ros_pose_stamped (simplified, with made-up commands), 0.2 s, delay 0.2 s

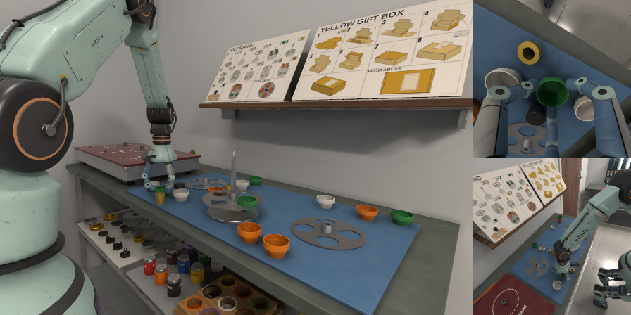R 373 311 41, 0 0 -100, 5 100 0, 49, tips 0 -32 146, 29 16 146, -28 16 146. Base. Camera -63 -448 291, 72 68 -17, 69 -72 2
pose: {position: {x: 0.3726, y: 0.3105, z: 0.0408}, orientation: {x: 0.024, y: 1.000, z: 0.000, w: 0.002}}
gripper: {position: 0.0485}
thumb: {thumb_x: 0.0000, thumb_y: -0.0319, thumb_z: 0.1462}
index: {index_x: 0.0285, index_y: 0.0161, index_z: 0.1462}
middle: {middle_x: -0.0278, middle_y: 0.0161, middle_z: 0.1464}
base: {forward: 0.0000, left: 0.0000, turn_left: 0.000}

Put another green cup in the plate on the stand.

pose: {position: {x: 0.3728, y: 0.3024, z: 0.0663}, orientation: {x: 0.024, y: 1.000, z: 0.001, w: 0.002}}
gripper: {position: 0.0338}
thumb: {thumb_x: 0.0000, thumb_y: -0.0246, thumb_z: 0.1439}
index: {index_x: 0.0173, index_y: 0.0098, index_z: 0.1428}
middle: {middle_x: -0.0166, middle_y: 0.0097, middle_z: 0.1430}
base: {forward: 0.0000, left: -0.0001, turn_left: 0.000}
